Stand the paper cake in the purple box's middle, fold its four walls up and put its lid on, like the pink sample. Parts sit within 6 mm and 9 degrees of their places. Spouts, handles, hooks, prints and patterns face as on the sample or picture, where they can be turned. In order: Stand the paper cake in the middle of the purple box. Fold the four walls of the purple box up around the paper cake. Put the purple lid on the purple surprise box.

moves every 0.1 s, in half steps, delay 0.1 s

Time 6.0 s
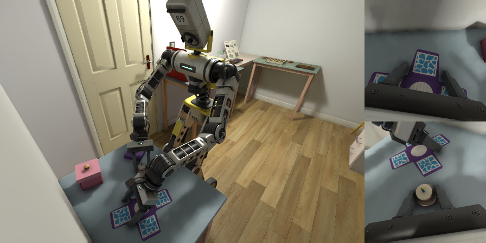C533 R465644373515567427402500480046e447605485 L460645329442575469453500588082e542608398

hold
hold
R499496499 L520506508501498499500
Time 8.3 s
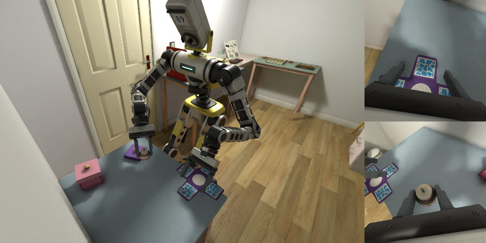C533 R467629381519567428403500474045e440603489 L516637354456574449425500566091e594622424

L494490494496500504500
hold
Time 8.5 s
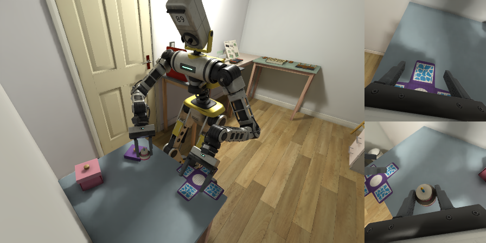C533 R467629381519567428403500474045e440603489 L515634353453570447425500566091e594622424

hold
hold
B501500506
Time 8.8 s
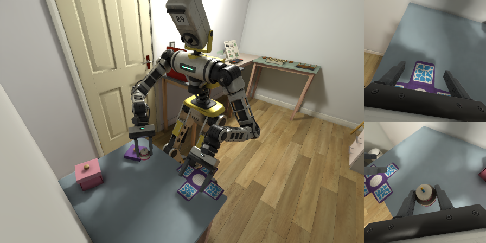C533 R467629381519567428403500474045e440603489 L515634353453570446425500566091e594622424

B504500518
B506500531
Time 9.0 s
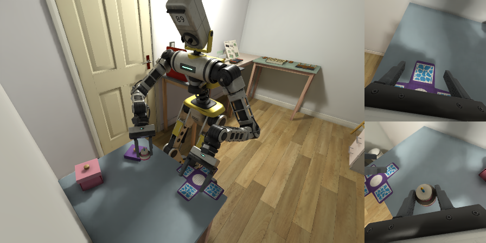C533 R468629380519567428403500474045e440603489 L516634353453570446425500566091e594622424

R501500499 L503502500 B509500543
R501500499 B511501553
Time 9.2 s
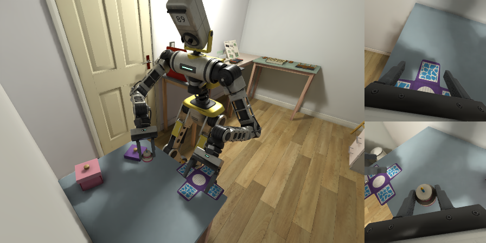C533 R472629377523567429405500470045e439603484 L521634351456570444422500562091e596622426

R501500499 L503500500 B513501562
B514501569
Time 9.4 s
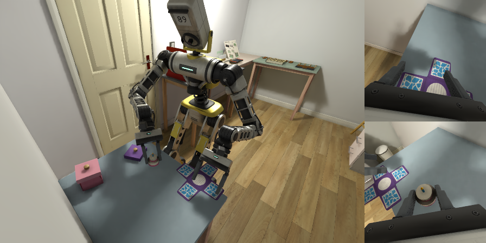C533 R483629369530567432408500460045e440603469 L535635349462570440416500554091e603622433

R503500500 B514501574
L501500499 B515501576
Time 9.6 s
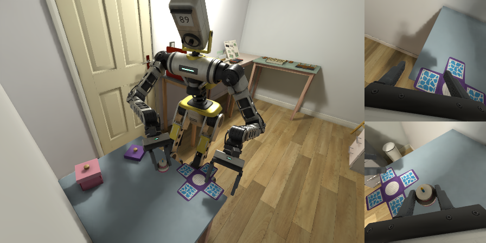C533 R492629364535567435412500453045e441603463 L546635348466570437412500547091e605622435

B515501577
B515501575
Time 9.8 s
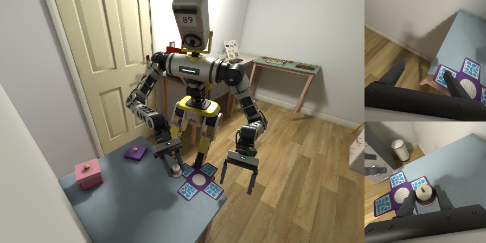C533 R507629358542567439418500443045e444603451 L561634348474570434407500537091e610622442

B515501572
B513501566
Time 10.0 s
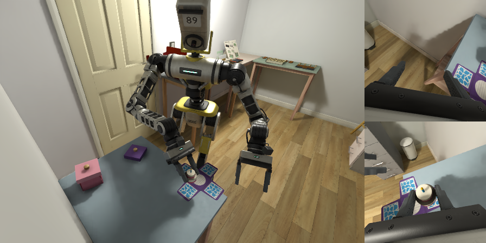C533 R521629353549567444425500434045e448603438 L576635350482570431403500526091e614622449

B511501557
L499500501 B509500547
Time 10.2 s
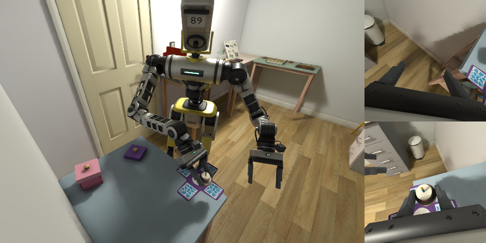C533 R534629351554567450432500427045e452603428 L589635353489570430401500516091e617622455

R497500500 L497500500 B508500537
B505500525
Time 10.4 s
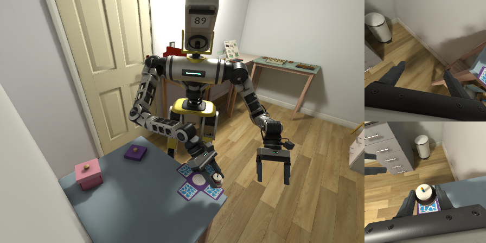C533 R544629350558567454438500422045e457603421 L599635356494570429400500509091e619622460

B503500512
R497498500 L499500499
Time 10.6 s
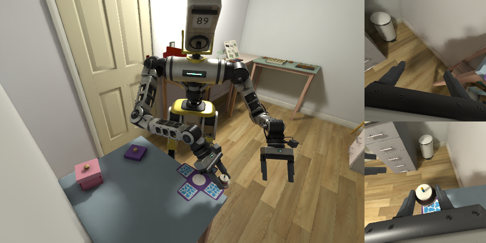C533 R549629349560567456441500419045e459603417 L604635358497570429400500504091e619622463

hold
hold
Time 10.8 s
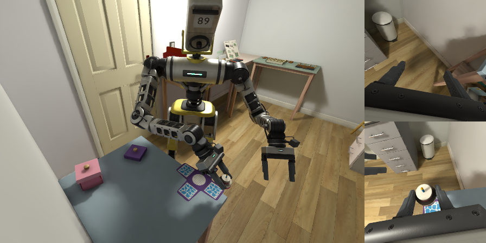C533 R549629349560567457441500419045e459603416 L604635358497570429400500504091e619622463

hold
R494500503 L475502506494506503500
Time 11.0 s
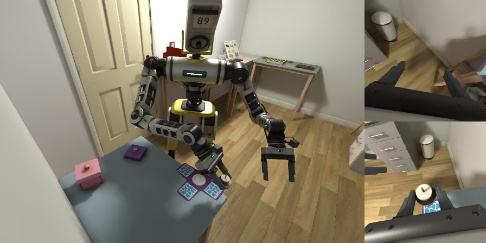C533 R549629349560567456441500419045e459603416 L604635358497570429400500504091e619622463

R487502507 L445502513486514506500
R480502514500498500500 L422504519480520509500
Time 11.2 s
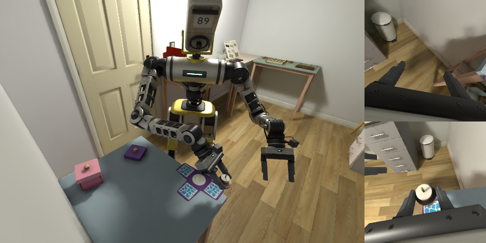C533 R549629350560567456441500419045e458603416 L602635358496569428400499505091e619622464

R476502516 L410504520477522509500
R473502518500496500500 L405504521476524510500
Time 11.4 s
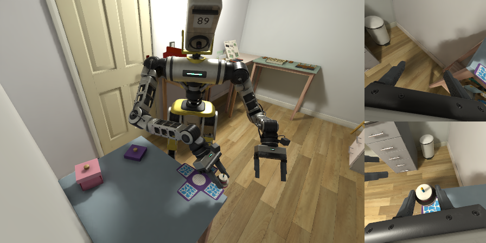C533 R547629351560567457442500419045e456604417 L594635360488564424401497513091e616624469

R469502520 L404504523476524510500
R466502523500496500500 L404504523476524510500
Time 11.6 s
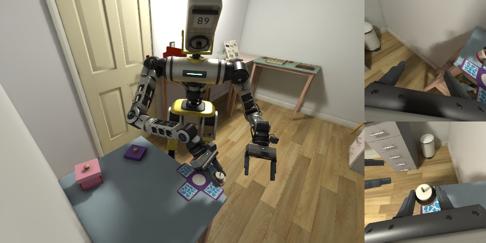C533 R544629353561567457443500418045e453604418 L584636363480556420402495522091e613625473

R466502523 L407504523476524510500
R466506523500496500500 L410508523476524510500
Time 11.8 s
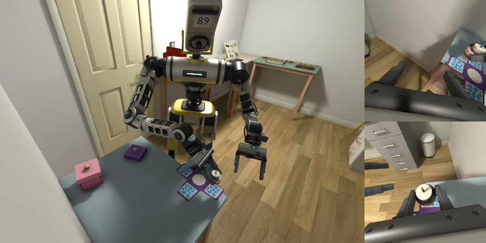C533 R540629355561567458444500417045e449605420 L573636365470548417405494531091e610626478

R466508523 L415512523476524510500e489500520
R466510523 L418514520477524511500e496500510
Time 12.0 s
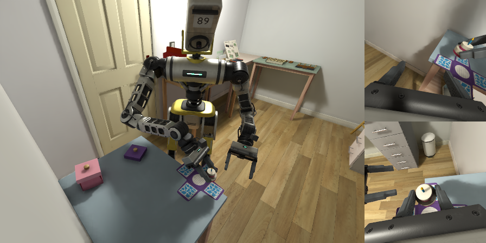C533 R536630358562567459445500417045e445606422 L563637368461539416408494539091e609626481

R468510521500498500500 L421516520477524511500e511496494
R470514521 L424518520476524510500
